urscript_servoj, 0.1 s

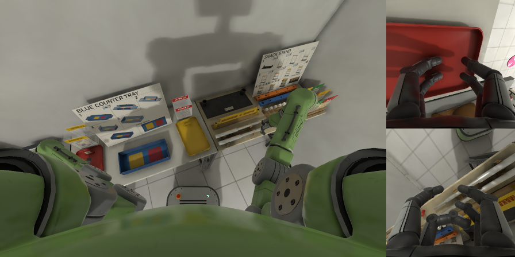R joints 30 -23 83 46 50 -135 -55, 429 -399 160, 0 0 -100, 26 97 0, 26, tips 18 -21 146, 18 22 146, -18 17 145, -18 22 97. L joints 63 -4 61 25 26 -115 -6, 215 573 23, -27 -9 -96, -91 -31 29, 36, tips 19 27 146, 18 -25 145, -18 -25 145, -18 28 146. Torso joints 765. Base. Head 0 62. Camera 96 -1 812, 47 0 -88, 0 -100 0
servoj([0.5270, -0.3944, 1.4420, 0.8034, 0.8807, -2.3533, -0.9552]) # right
rq_move(202) # right
set_thumb([0.018, -0.021, 0.146]) # right
set_index([0.018, 0.022, 0.146]) # right
set_middle([-0.018, 0.017, 0.145]) # right
set_ring([-0.018, 0.022, 0.097]) # right
servoj([1.0997, -0.0651, 1.0593, 0.4382, 0.4611, -2.0079, -0.0989]) # left
rq_move(182) # left
set_thumb([0.019, 0.027, 0.146]) # left
set_index([0.018, -0.025, 0.145]) # left
set_middle([-0.018, -0.025, 0.145]) # left
set_ring([-0.018, 0.028, 0.146]) # left
set_torso([0.765])
set_base([0.000, 0.000, 0.0000])
set_head([0.0010, 1.0791])

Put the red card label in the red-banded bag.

servoj([0.5236, -0.3994, 1.4483, 0.8051, 0.8820, -2.3572, -0.9496]) # right
rq_move(201) # right
set_thumb([0.018, -0.020, 0.146]) # right
set_index([0.018, 0.021, 0.147]) # right
set_middle([-0.017, 0.016, 0.144]) # right
servoj([1.1231, -0.1079, 1.0591, 0.4575, 0.4374, -1.9912, -0.1264]) # left
rq_move(174) # left
set_thumb([0.019, 0.028, 0.146]) # left
set_index([0.018, -0.028, 0.146]) # left
set_middle([-0.018, -0.028, 0.147]) # left
set_torso([0.764])
set_base([0.000, 0.000, 0.0003])
